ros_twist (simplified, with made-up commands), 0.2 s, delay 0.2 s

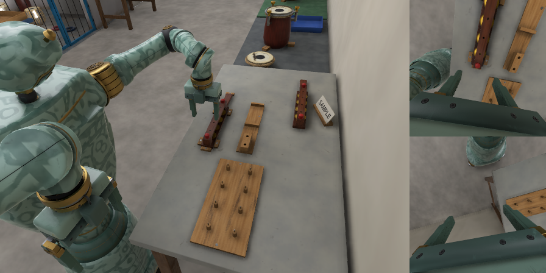R 410 -182 272, 0 0 -100, 0 100 0, 110. L 399 341 152, 0 1 -100, 100 6 0, 70. Base. Camera 706 -316 713, -32 66 -68, 92 37 -7

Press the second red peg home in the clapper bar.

finished: true
